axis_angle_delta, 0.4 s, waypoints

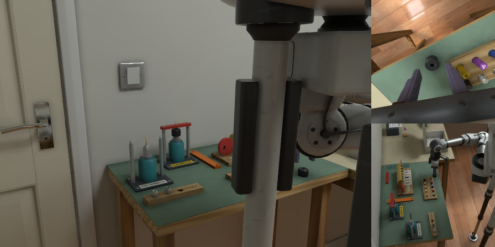R 543 -174 61, 1 1 -100, -8 100 1, 46. Base. Camera -325 350 420, 95 -17 -25, -18 -98 -1

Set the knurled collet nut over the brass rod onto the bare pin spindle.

position: 0.1 -0.3 -4.1; rotation: 0.05 0.00 -1.00 0.4
base: 0.0 0.0 0.0
